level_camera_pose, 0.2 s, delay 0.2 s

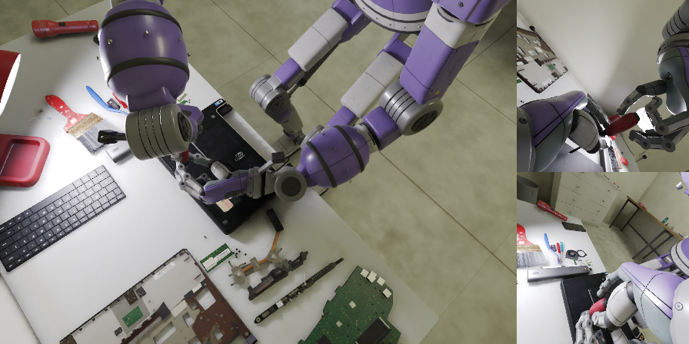R -104 628 372, 0 100 -4, 14 4 99, 28, tips 15 25 124, 23 69 126, 6 69 125, -10 40 66. L -101 681 365, -79 -1 61, 61 -5 79, 9, tips 15 -32 125, 24 -56 125, 6 -57 125, -11 -40 57. Base. Camera 788, 7 89 45, 100 -8 0
R474657343500600496514504599028t500500500i500500500m500500500r500500500 L475670341421499561561495579009t500500500i500500500m500500500r500500500 B500500500

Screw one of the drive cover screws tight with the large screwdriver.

R475657342500600496515504599017t500505500i500492500m500493500 L475670341421499561561495579000t501489497i499505498m499506498
